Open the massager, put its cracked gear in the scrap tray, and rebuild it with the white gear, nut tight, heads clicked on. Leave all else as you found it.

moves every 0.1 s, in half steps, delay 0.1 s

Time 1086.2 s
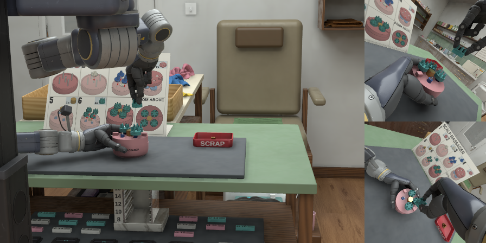C512 R465569673500600500453500588006t515532624i516560625m507545563r490543556l478542551e416533619 L461600676594525478473520406096t515509623i523393624m505397626r488398623l472403606e356588603

R457574496501476502500
R479574498501478502500
R493558498501480502500
R499532498501486502500
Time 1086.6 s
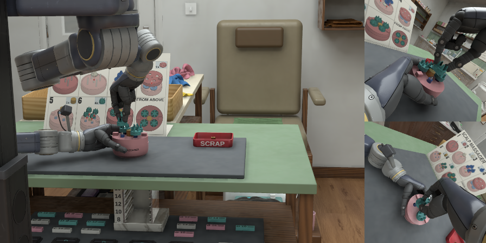C512 R456583672499600499438500579006t515532624i516560625m507545563r490543556l478542551e413540613 L461600676594525478473520406096t515509623i523393624m505397626r488398623l472403606e356588603

Re506498505
R500500500
hold
hold
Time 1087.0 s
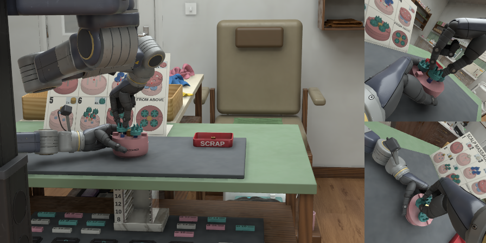C512 R456586672498600499435500576006t515532624i516560625m507545563r490543556l478542551e414541614 L461600676594525478473520406096t515509623i523393624m505397626r488398623l472403606e356588603

R502500499501500502500
R504502499503500503500
R504504499503500503500t503524491
R501508498 Lt498490501i495509502
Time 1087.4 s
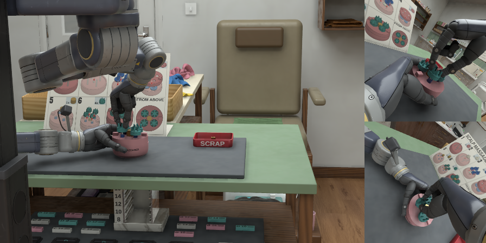C512 R456586672497600500435498576006t515532624i516560625m507545563r490543556l478542551e415541614 L461600676594525478473520406096t515509623i523393624m505397626r488398623l472403606e356588603

R500512500
R500516500
R502520499
R502522499
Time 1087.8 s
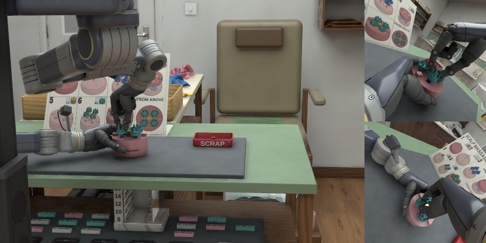C512 R456588672496600501435497576006t516531624i516560625m507545563r490543556l478542551e415542614 L461600675594525478473520406096t513508623i523394624m505397626r488398623l472403606e356588603

R502520499
Lt501491501i495510503
R502506499
R502500499
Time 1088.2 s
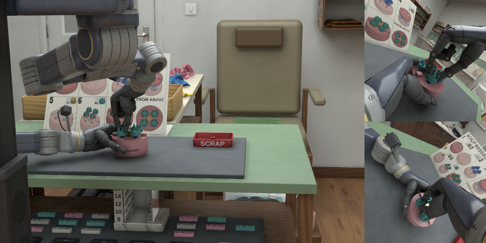C512 R456589672496600501435497576006t516531624i516560625m507545563r490543556l478542551e415543614 L461600675594525478473520406096t514508623i523393624m505397626r488398623l472403606e356587603

R500496500
R502494499
hold
R499496498
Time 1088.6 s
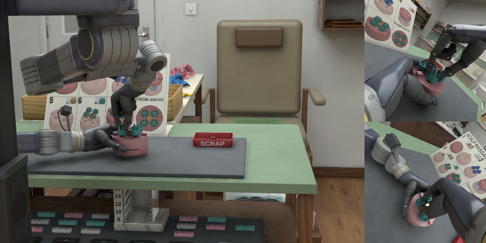C512 R457588672497600500435498576006t515532624i516560625m507545563r490543556l478542551e415543614 L461600676594525478473520406096t517508623i523393624m504397626r488398623l472403606e356588603

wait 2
Rt501512497i502487496
Rt501500500i500499500
Rt500498500i500501500 Lt497490501
Rt500498500i500502500
Rt500497499i500503499
Rt501493500i500509500m500500502r500499502l500499501
R501500498m500497504r500496503l501497503 Lt496490501
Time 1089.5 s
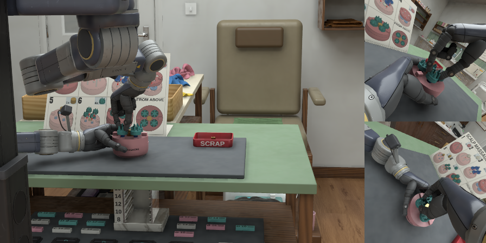C512 R456588672496600500435497576011t515528624i516563626m507545563r490543556l478542551e415543614 L461600676594525478473520406096t516508623i523393624m504397626r488398623l472403606e356588603

Rt500496501m500499506r500499505l501498505
Rm499500506r500499504
Rt500501500m499500506r500500507l500500503
R501490498t500501500m500500506r500499505l500501503 Lt498495501i498505502m500507501r501502500l500499500
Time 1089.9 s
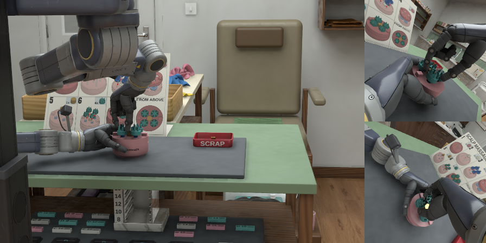C512 R456588672496600500435497576020t515522625i516571626m507543568r490541560l479539555e415543614 L461600676594525478473520406096t515508623i523393624m504397626r488398623l472403606e356588603

R499472498m500499503l500500503e498482507 Lt501500500i500501500m500501500r500501500l500499500
R508452498t500493500i500507500m500500502r500500502l500500502e502472514 Lt500501500i500498499m500498500r500498499
R519436494t500485500i500514500e513470521 Lt500502500i499497498m500497499r500497499l500498499
R541430490m500501501l500500501e529466533 Lt500503499i498496497m499496498r500496498l500496498
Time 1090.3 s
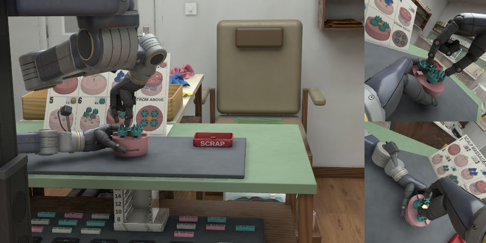C512 R457582672497600500435497576020t515522625i516572626m506543573r490540565l478539558e415539615 L461601676594525478473520406096t516510623i525392623m505395626r488397623l472402606e356588603

R564434485e540450544 Lt500507498i498492495m499492495r500491495l499490495
R582444480e550428550 L488500502t500515492i497484488m499484489r500483490l499482487
R589454478e558416547 L467494508t500517490i497482485m500487491r499482489
R584464479e564420539 L446488514t501511493i498491493m500491494r499489493e489500499
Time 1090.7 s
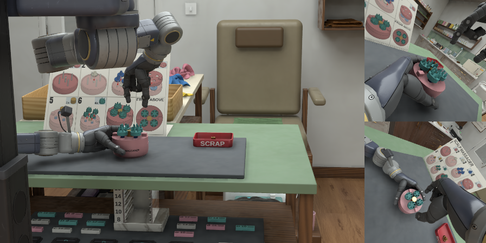C512 R470568669496600501435497576041t515509625i516585626m506544574r490540566l478539559e423528624 L460601676594526478473518405096t515519621i523383618m504386621r488388618l472394601e355588603

R570476481e559432528 L434480516t500504497i500501501e471500494
R548486486e541454517 L430470517l499496496e464498498
Re516480506 L434458517t497500499l499496496
R502498499 L444450515t499499500
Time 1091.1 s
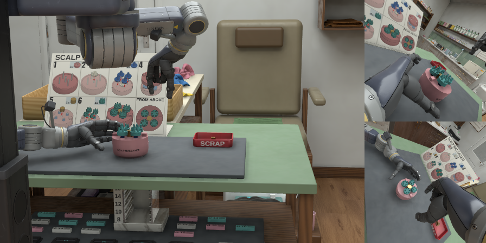C512 R485563666496600501435497576041t515508625i516585626m506544574r490540566l478539559e435513630 L447598680594526478473518405096t516530614i521376612m504378615r487377611l472385595e349588601

L457444511t500499500i500501501l499496496
R499498498 L475456506
L489478499
hold
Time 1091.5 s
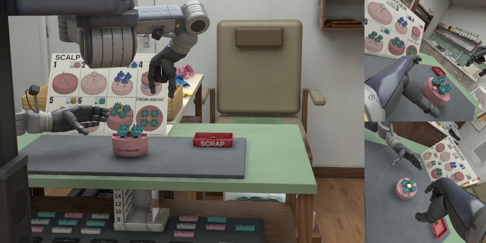C512 R485562666496600500435497576041t515508625i516585626m506544574r490540566l478539559e435513631 L437587683594526478473518405096t515528614i521378613m504377615r487377611l472383593e344587601

hold
hold
hold
hold
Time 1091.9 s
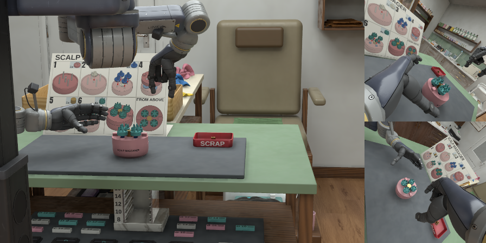C512 R485562666496600500435497576041t515508625i516585626m506544574r490540566l478539559e435513631 L437586682594526478473518405096t515528614i521378614m504377615r487377611l472383592e344587601

hold
hold
hold
hold
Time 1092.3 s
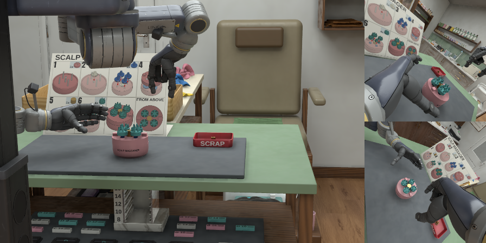C512 R485562666496600500435497576041t515508625i516585626m506544574r490540566l478539559e435513631 L437586682594526478473518405096t515528614i521378614m504377615r487377611l472383592e344587601

done
